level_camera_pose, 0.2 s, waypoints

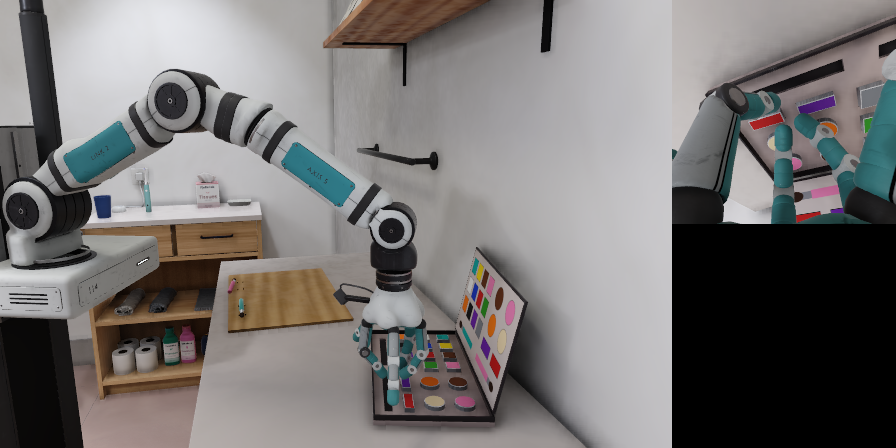R 92 415 780, 0 100 0, 98 0 20, 21, tips 0 -19 146, 112 -36 130, 11 15 146, -11 14 146, -112 -37 130. Base. Camera 474, 0 20 98, 100 2 0
R523604445500600500598500520021t500500500i500500500m500500500r500500500l500500500 B500500500

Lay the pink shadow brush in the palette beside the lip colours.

R517604453500600500593500536023t500499500i501500499m501501500r499501500l499500499
